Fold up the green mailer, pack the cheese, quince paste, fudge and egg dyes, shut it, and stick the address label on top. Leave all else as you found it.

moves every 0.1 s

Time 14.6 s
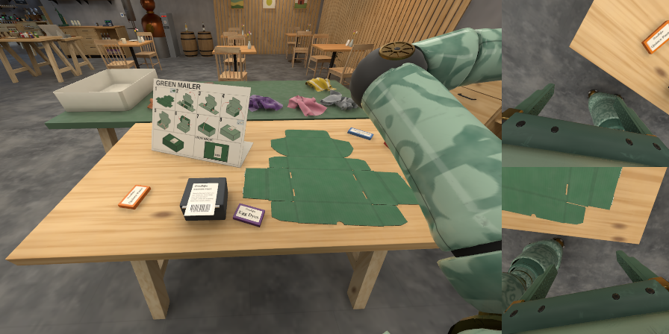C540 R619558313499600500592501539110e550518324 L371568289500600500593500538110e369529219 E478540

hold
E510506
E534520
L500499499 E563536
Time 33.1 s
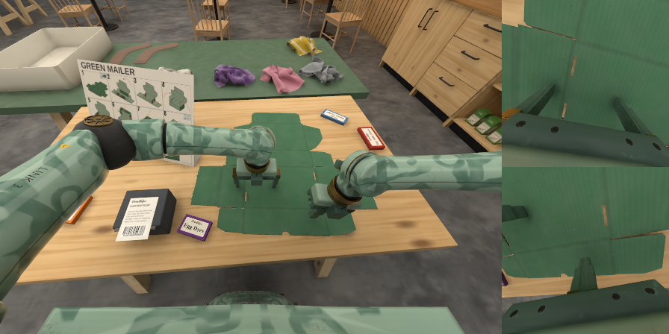C553 R542626302477597501597523497000e620547281 L504630329500600508600500499110e436556307 E500553

R496513500
R499507500
R500503501
hold
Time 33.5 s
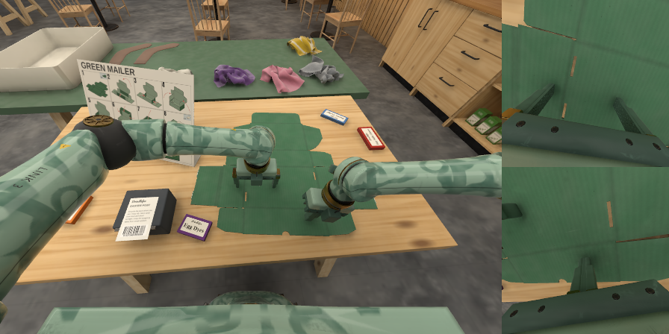C553 R541629302477597501597523497000e618549282 L504630329500600508600500499110e436556307 E500553

hold
hold
R501497500
R506485500
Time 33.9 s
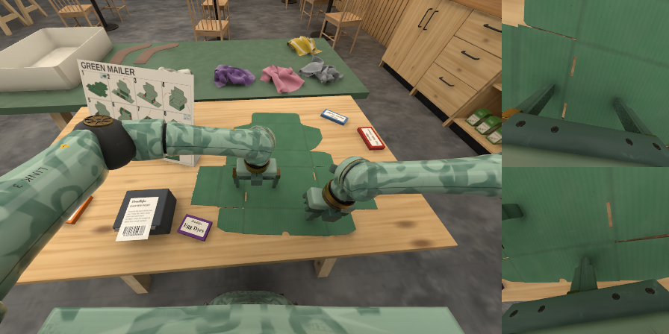C553 R542628302477597501597523497000e619549282 L504630329500600508600500499110e436556307 E500553

R514472500
R528471500
R541475500
R545476499499500501500
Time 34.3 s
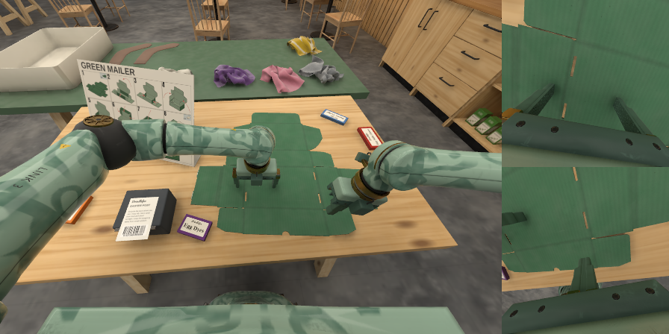C553 R556615302477597502597524497000e628541270 L504630329500600508600500499110e436556307 E500553

R543477504499500500500
R536488527500500494500
R531500553500500488500
R528505566501500485500e479492542
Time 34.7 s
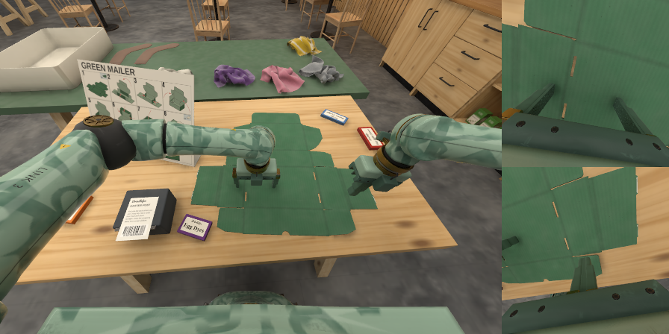C553 R571611317487599502599513497000e630538266 L504630329500600508600500499110e436556307 E500553

R527506566502500485500e476494541
R524510566502500487500e471501542
R519517564501500490500
R512525556501500494500
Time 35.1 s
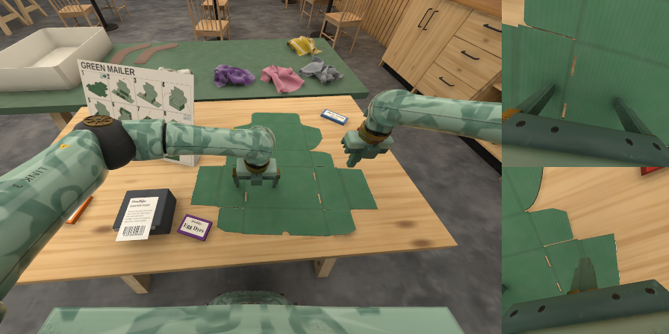C553 R580616342502600503600498497000e618538284 L504630329500600508600500499110e436556307 E500553

R505529547
R501528532
R500522518
R501516508
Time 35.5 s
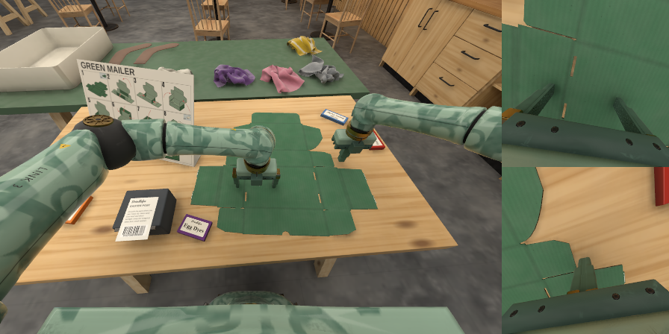C553 R581627356504600503600496497000e607546293 L504630329500600508600500499110e436556306 E500553

R500512504
R500509502501500499500
R500507501
R500505501
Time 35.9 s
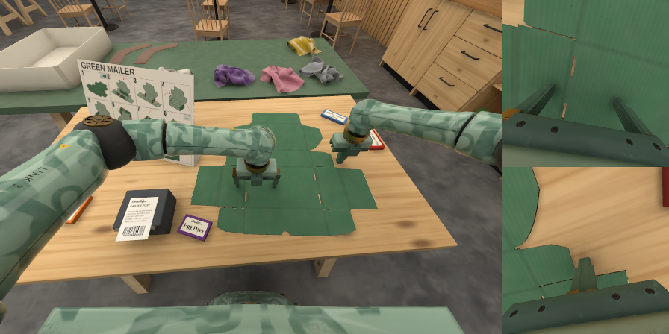C553 R581631357505600504600495497000e606548294 L504630329500600508600500499110e436556307 E500553

hold
hold
R496502500 L499510500
R491501500
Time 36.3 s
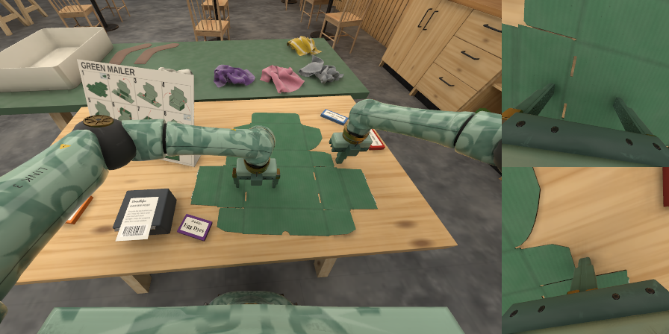C553 R580631357505600504600495497000e606548294 L504630329500600508600500499110e436556307 E500553

R490501500
R493500501
R496496501500500501500
R497491501501500503500
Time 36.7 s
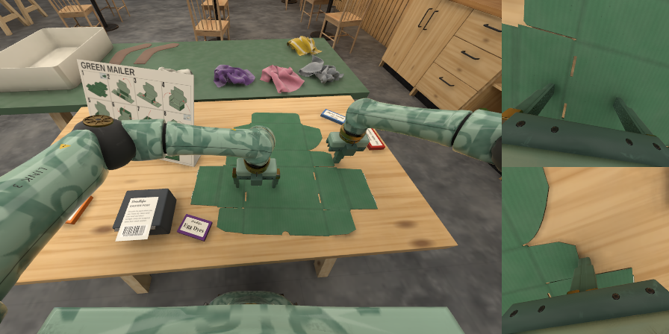C553 R578629357504600504600496497000e605548294 L504630329500600508600500499110e436556307 E500553

R494486501502500510500
R490482501502500516500
R486481502502499518500
R482482502503499518500
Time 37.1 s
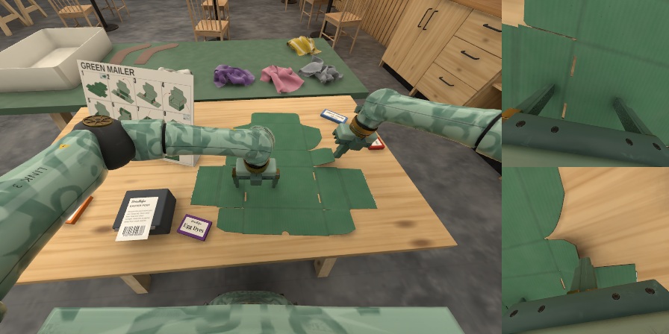C553 R575623357486599507599514498000e611546290 L504630329500600508600500499110e436556307 E500553

R478484501503500512500
R476487501502500504500e499493502
R474492502e493492507
R473495502
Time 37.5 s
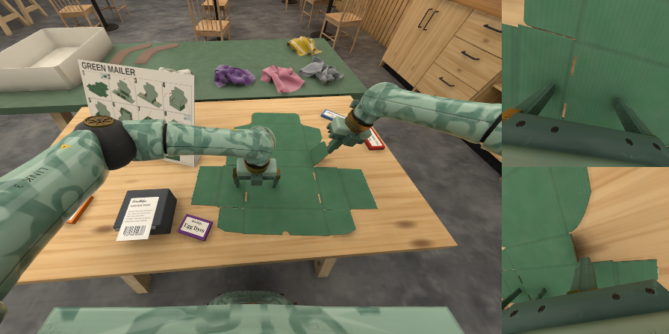C553 R564616357477597510597524498000e611544290 L504630329500600508600500499110e437556307 E500553

R469499501500500500500
R466502502500500499500
R466509502
R468516502
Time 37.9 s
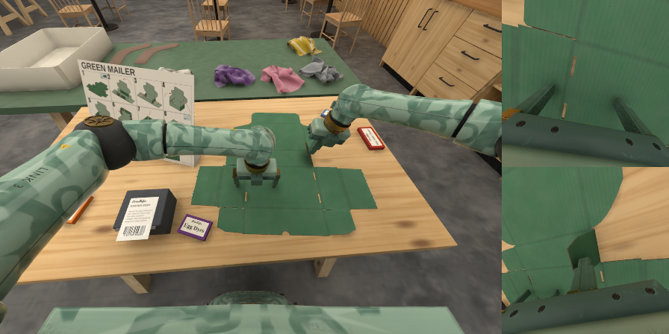C553 R550619358478597510597523498000e604545295 L504630329500600508600500499110e437556307 E500553

R474522501
R482524501
R490520501
R496514500
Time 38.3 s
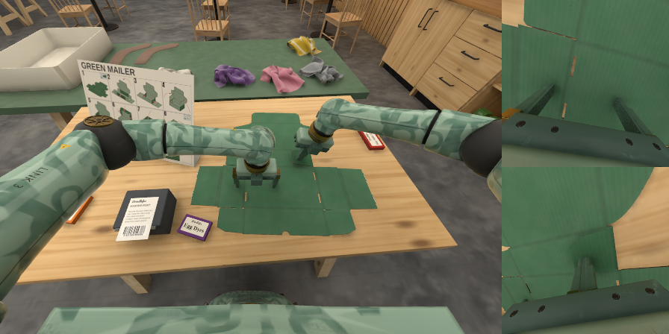C553 R543627358477597510597523498000e598550298 L504630329500600508600500499110e436556307 E500553

R499507500
R500504500
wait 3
R501501500
R506489500
R515475500
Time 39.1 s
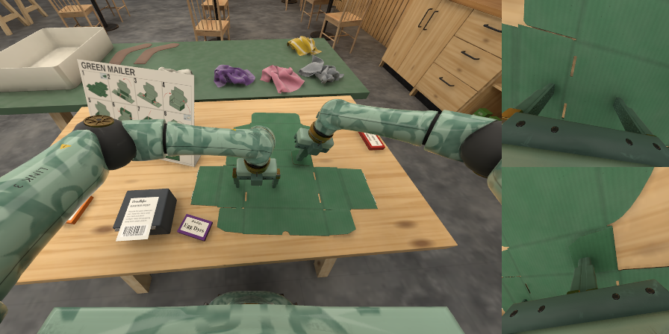C553 R544626358477597510597523498000e599550298 L504630329500600508600500499110e437556306 E500553

R529471500
R541473500e526483485
R544469500e526481483
R543464495e527481480
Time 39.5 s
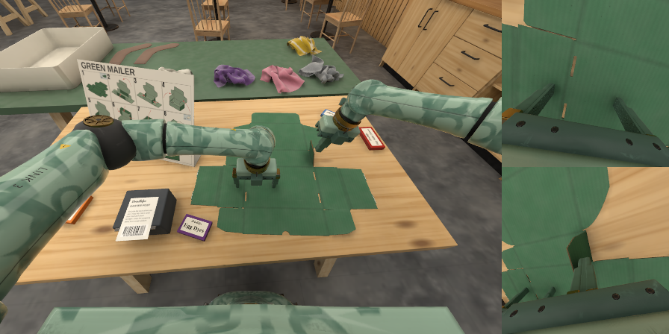C553 R557615358477597511597523498000e609542292 L504630329500600508600500499110e436556307 E500553

R536480471497500495500e529484474
R529501446495500489500
R525510435494500486500
R524512433494500486500
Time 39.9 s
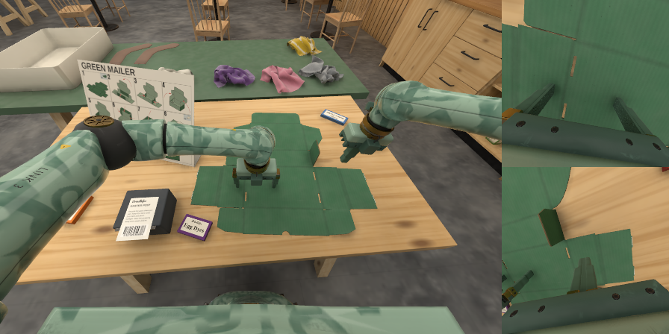C553 R573610338490599506599510497000e622537279 L504630329500600508600500499110e436556307 E500553

R520515434494500488500
R516520435495500490500
R509525443
R503529453498500498500
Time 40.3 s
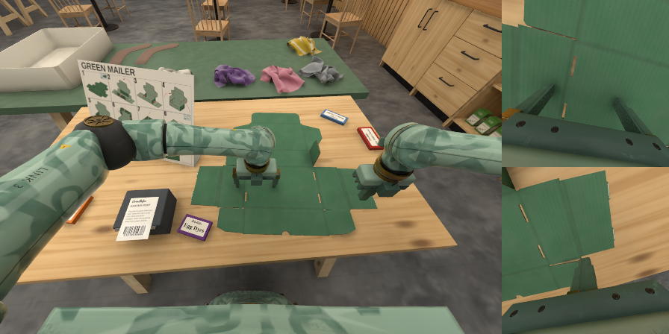C553 R580618310504600501600496497000e630539266 L504630329500600508600500499110e436556307 E500553

R500528470
R499523486
R498517495
R499511499
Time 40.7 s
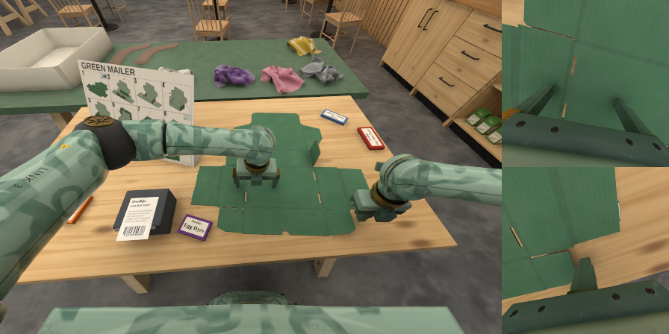C553 R580628302505600500600495497000e631543264 L504630329500600508600500499110e436556307 E500553

R499508500
R499507501e498499505
hold
hold
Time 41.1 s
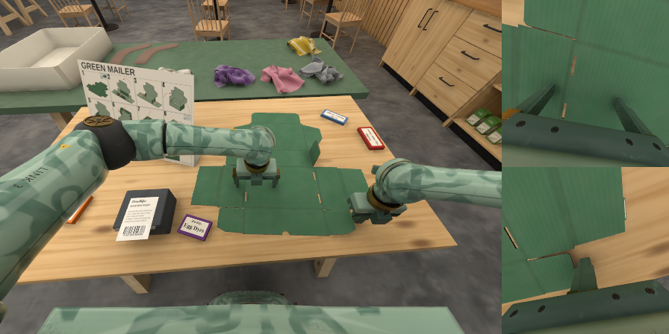C553 R579631301505600500600495497000e630543265 L504630329500600508600500499110e436556307 E500553

R500501501
hold
hold
R500502501
R500504501
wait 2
R497502501 L499511500
R494500502
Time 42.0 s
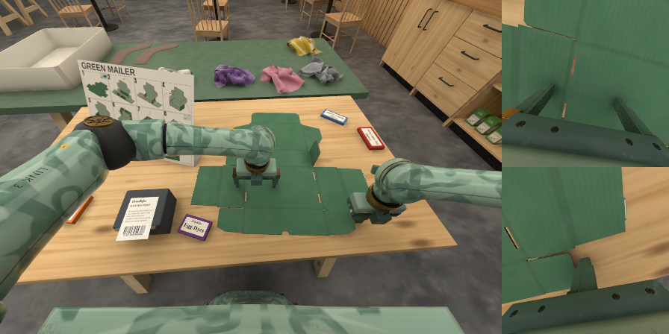C553 R579631302505600500600495497000e630543266 L504630329500600509600500499110e436556307 E500553

R492500502500499500500
R493499502
R496496501500500501500
R497491501500500504500
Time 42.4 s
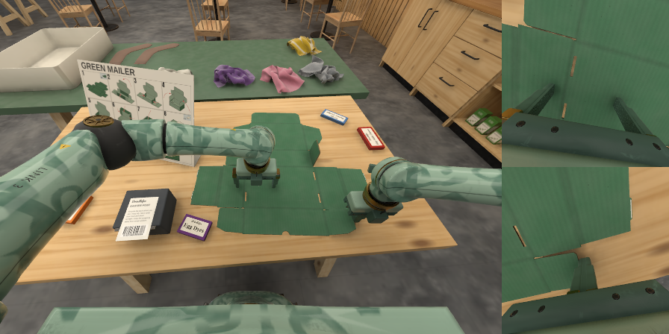C553 R576630302505600500600495498000e629543267 L504630329500600508600500499110e436556307 E500553

R494486501500500510500
R491482501500500516500
R488482501500500518500
R486483501500500516500
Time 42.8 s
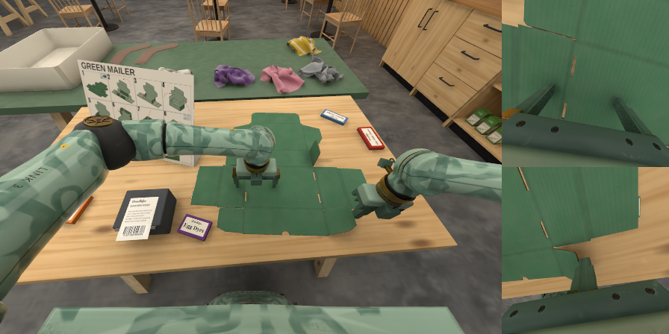C553 R573623302484599500599516498000e633541259 L504630329500600508600500499110e436556307 E500553

R483483501500500510500
R481485501
R477490502 L499511500
R473495502
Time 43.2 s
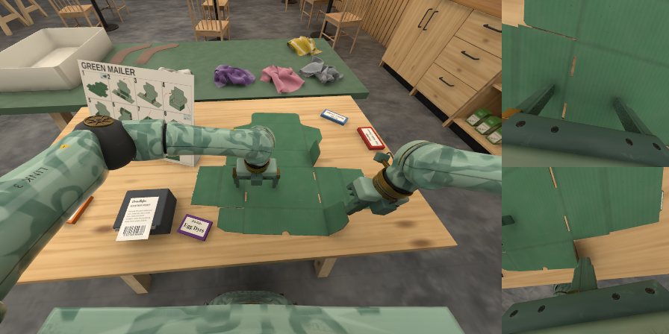C553 R565616302476597501597524498000e633540260 L504630329500600508600500499110e436556307 E500553

R469499502500500499500
R467503502
R466510502
R468517502500500500500e478508532
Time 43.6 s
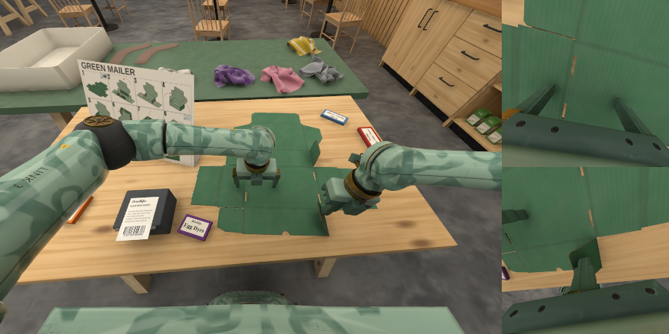C553 R548619302477597501597523498000e626542274 L504630329500600508600500499110e436556307 E500553

R474522502
R482524501
R491520501
R497513500
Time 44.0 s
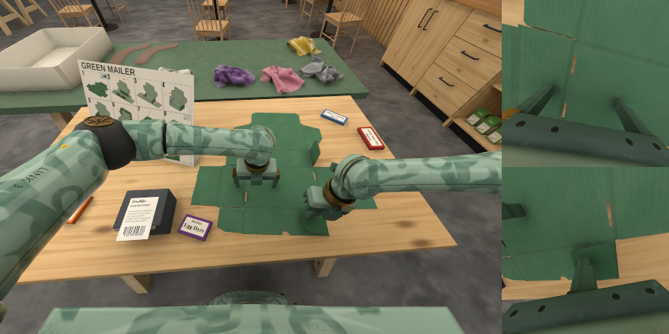C553 R541628303477597501597523498000e619547282 L504630329500600508600500499110e436556307 E500553

R499507501
hold
hold
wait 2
R501501500
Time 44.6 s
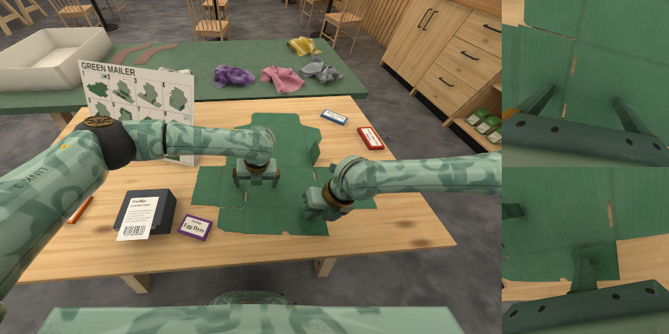C553 R541629303477597501597523498000e618548283 L504631329500600508600500499110e436556307 E500553

R506488500
R515474500 L499510500
R529471500 L499501500
R540475500 L499490500
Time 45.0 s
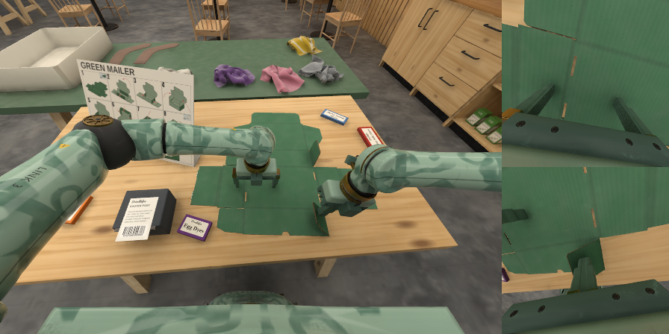C553 R551618302477597501597523498000e624543275 L504630329500600508600500499110e436556306 E500553

R544475499 L500476500
R542475498500500501500 L500470499
R525485498 L500481499
L500494500
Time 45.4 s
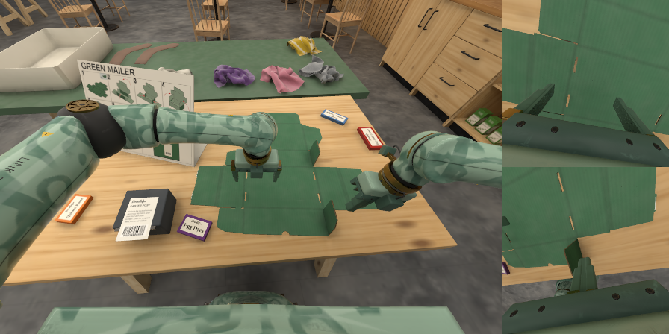C553 R564610302476597501597524498000e633538259 L504620329500600509600500499110e435550308 E500553

R501500501
hold
hold
R490510517501500496540 L481504516499500501460
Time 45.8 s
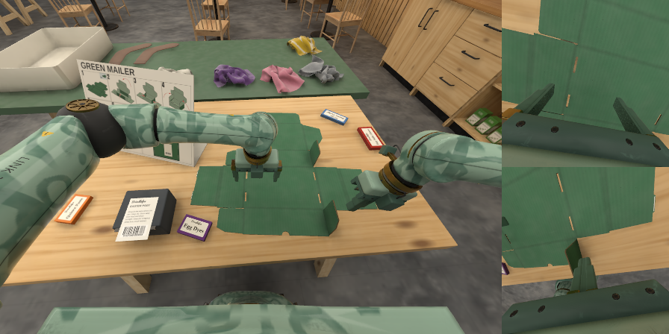C553 R564611303477597501597523498001e633538259 L503621330499600508600501499110e435550308 E500553

R480521535502500491540 L462508534499500501460
R475524542503501489540e467505557 L454510541498500501460
R477522541504501490540e463505551 L456509538498501502460
R479521538504500491540e462506544 L459508535499501502460
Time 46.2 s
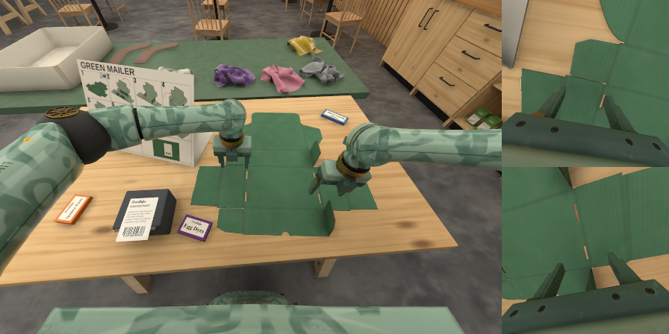C553 R555620318490599504599510498080e620540281 L486624345497600505600503498070e427552306 E500553

R481519533504500492530 L462508533499500502460
R486516524503500494500 L470509526500500502460
R493514513502500497500 L481509516500500501460
R497511506502500499500 L490508508500500501469
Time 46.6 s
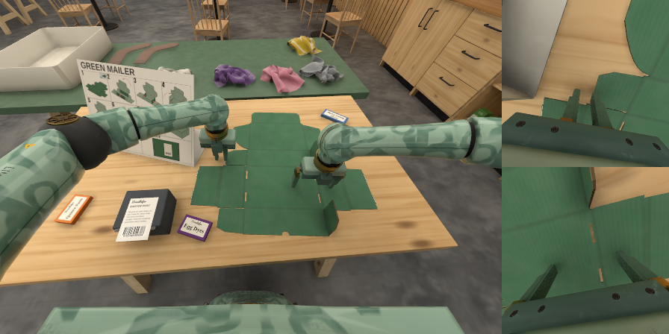C553 R549628329499600508600501498110e608544292 L473629357496600504600504498006e425555305 E500553

R499508503502500499500 L495508504
R499508501 L498508502
R499507500 L500507500
R500506500
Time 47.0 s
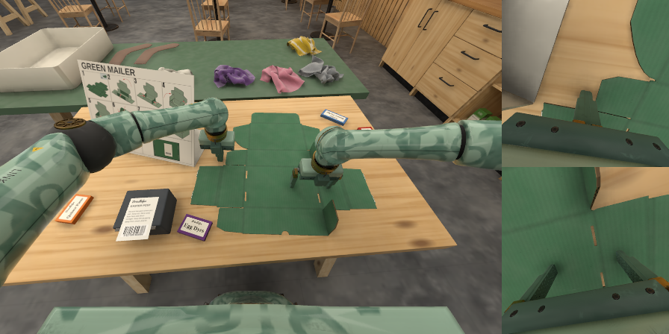C553 R548630331500600509600501498110e606546294 L472631358495600504600505498000e426557305 E500553

hold
hold
R500507500 L505503500
R500509500 L509502501
L512502501
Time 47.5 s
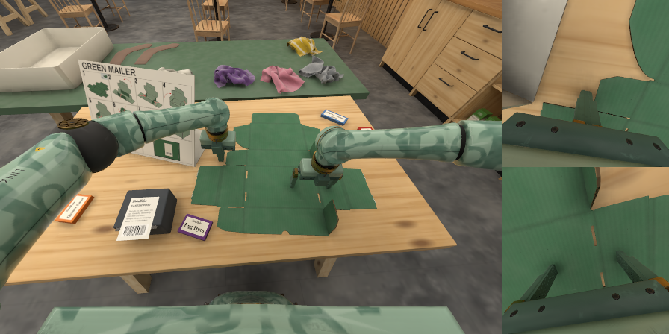C553 R549630331500600509600501498110e607546294 L472631358495600504600505498000e428557306 E500553

L510501501
L507497501501501499500
L505492500501501496500
R500509500500500500500 L507485500502500490500
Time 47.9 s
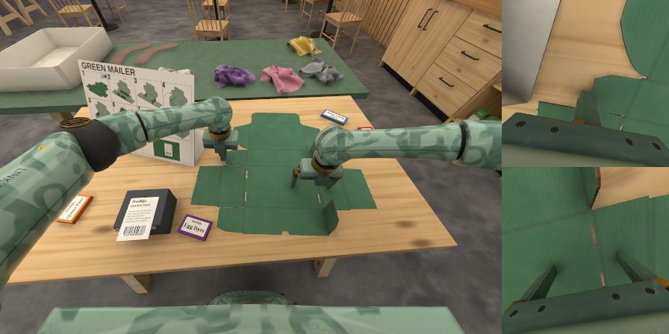C553 R549630331500600509600501498110e607546294 L475630358496600505600504497000e428556306 E500553

L511481500502500484500
L515480500501501481500
L519482500501501482500
L523484500502500488500
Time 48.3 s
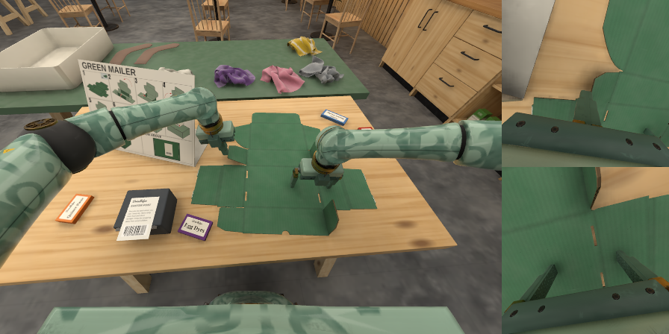C553 R549630331500600509600501497110e607546294 L478622359517598507598483497000e418556304 E500553

L526487499502500495500
L530493499
L532498500
L533498500500500501500
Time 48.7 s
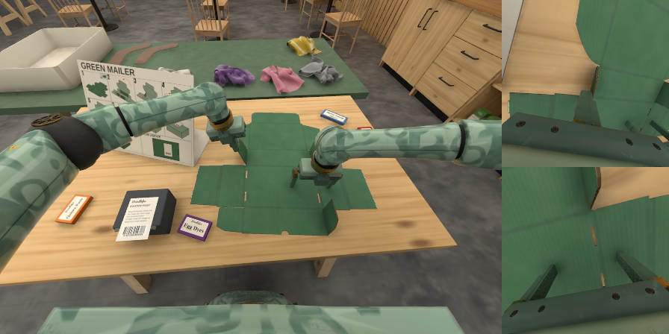C553 R548630331500600509600501498110e606546294 L490617358524597509597476496000e423554305 E500553

L535501499
L535509499
L533516500
L526522500
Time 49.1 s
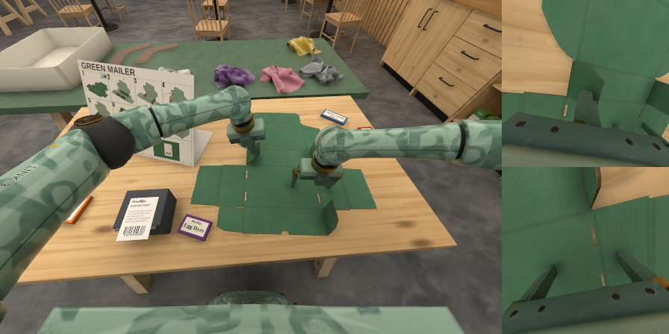C553 R548630331500600509600501497110e606546294 L503619358523597509597477496000e437556307 E500553

L519525500
L511521500
L504513500
L501507500
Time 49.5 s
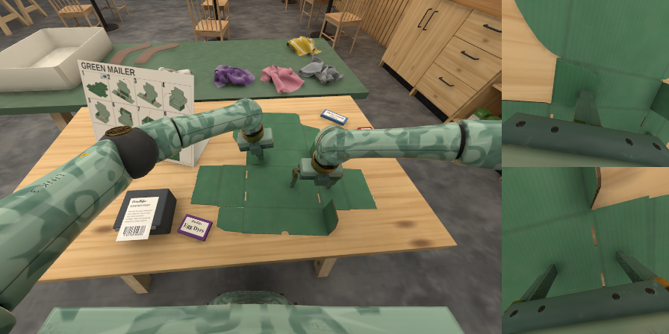C553 R548630331500600509600501497110e606546294 L510628357523597509597477496000e445561305 E500553

L500505501
hold
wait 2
L499502501
L494490501
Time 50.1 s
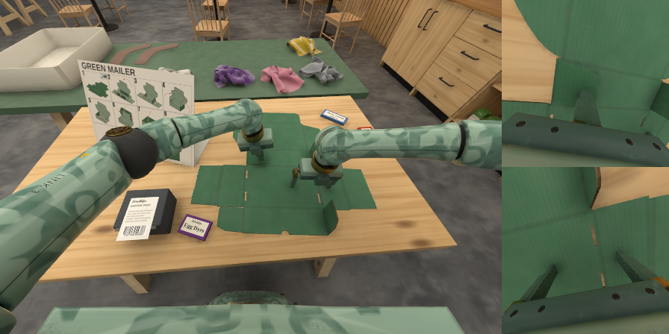C553 R548630331500600509600501497110e606546294 L510628357523597509597477496000e445561305 E500553

L485475501e477484506
L471471502e464481505
L459473502
L455468503
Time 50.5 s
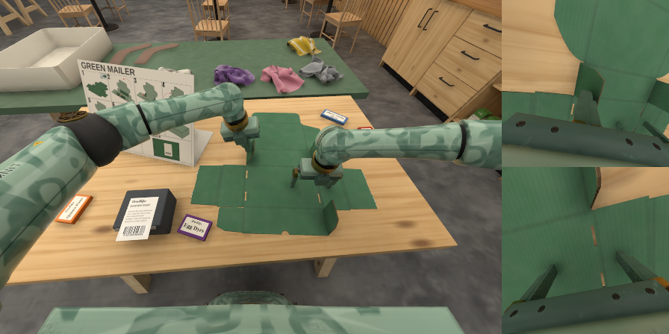C553 R548630331500600509600501497110e607546294 L496615357523597510597477496000e430554307 E500553

L456464498
L462480474498500505500
L469501450496500512500
L473510440494500515500
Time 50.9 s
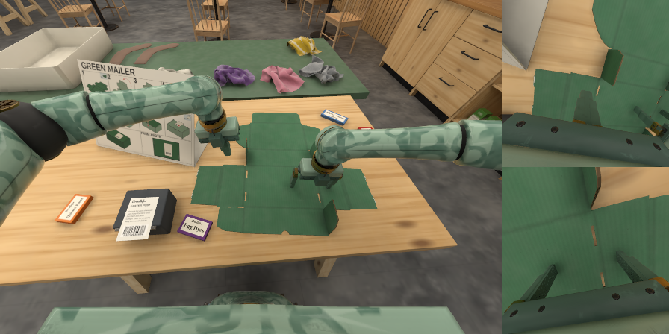C553 R548630331500600509600501497110e607546294 L481609343512599507599488497000e412547304 E500553

L474512438494500514500
L476517438495500512500
L482522440495500510500
L489527446
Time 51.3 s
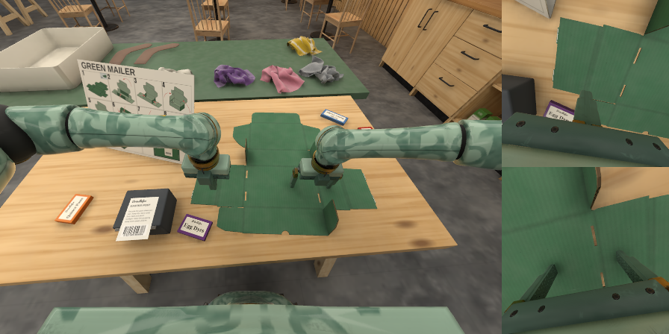C553 R548630331500600509600501497110e607546294 L471618316496600502600504497000e405545301 E500553

L495530456498500502500
L498527471
L500521485499500501500
L500514493
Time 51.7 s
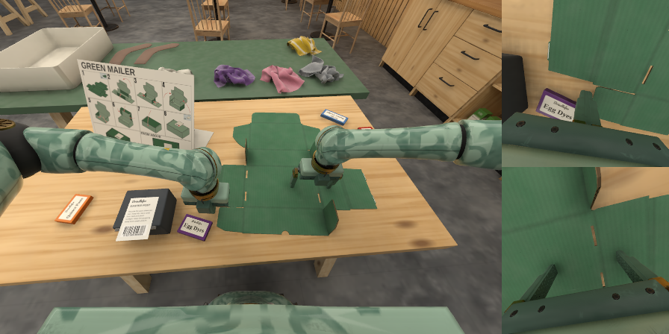C553 R548630331500600509600501497110e607546294 L471628305495600501600505497000e404552299 E500553

L500510497
L500508500
L500508500
hold
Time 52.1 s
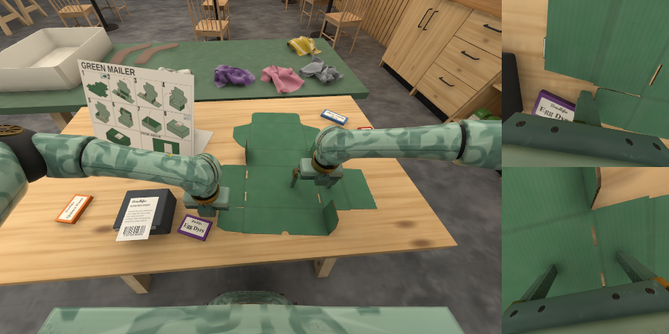C553 R548630331500600509600501497110e607546294 L471631305495600500600505497000e404555299 E500553

L500502501
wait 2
R500510500 L503502501
L506501502
L508501502
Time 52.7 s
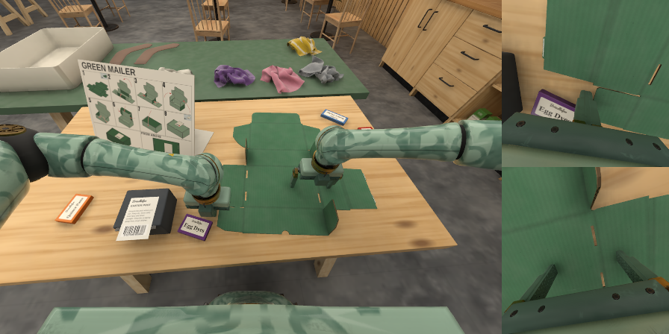C553 R549630331500600509600501497110e607546294 L471631305495600500600505497000e406555299 E500553

L508500502
L505496501500500498500
L504491501500500496500
L507486501500500490500
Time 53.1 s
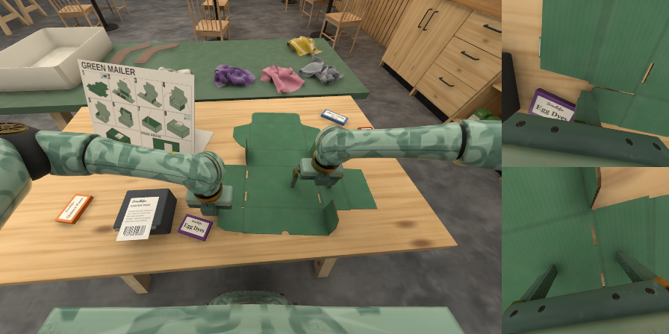C553 R549630331500600509600501497110e607546294 L473629305497600500600503497000e406554299 E500553

L511482501500500484500
L514480501499500481500
R501501501500500500500 L498505501500500505500
hold
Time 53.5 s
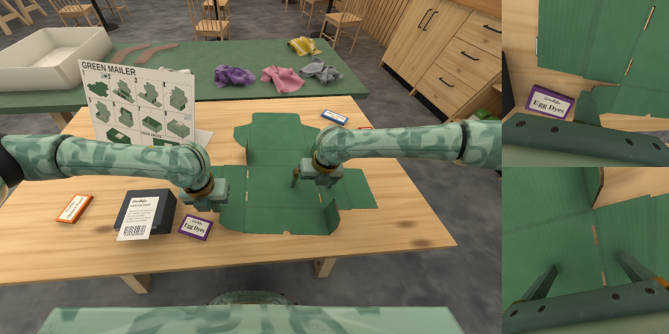C553 R549630331500600509600500498109e607546294 L476624305513599499599487497000e401554297 E500553

hold
hold
hold
hold
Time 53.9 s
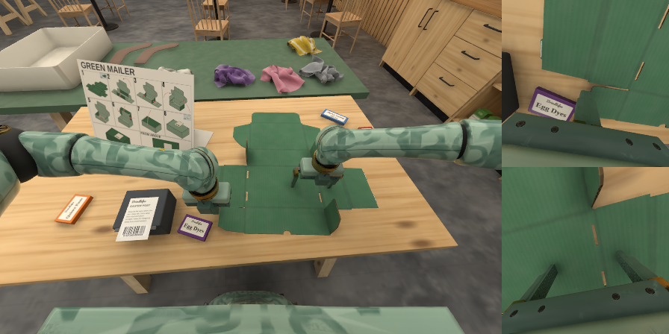C553 R549630331500600509600501497110e607545293 L474627304503600500600497497000e402553297 E500553

R500502500 L495501500500500504500
R500504500 L491502499500499508500
R500506500 L494505499500499506500
R500507500 L498509500
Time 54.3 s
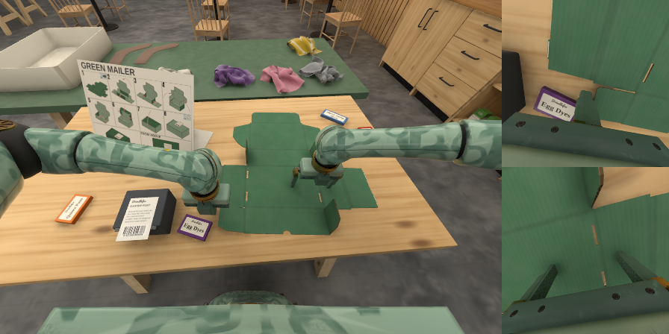C553 R549630331500600509600501497110e606546294 L471628304496600500600504498000e404552299 E500553

L499510501
L500508501
L503504500
L506501500
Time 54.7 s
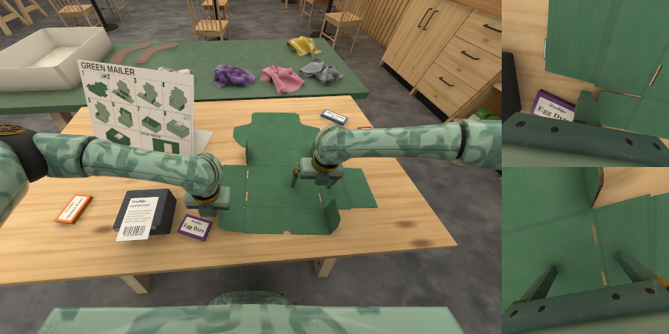C553 R549630331500600509600501497110e607546294 L471631304495600500600505498000e405555299 E500553

L507500501
L506500501
L504496501500500499500
L503491500500500497500
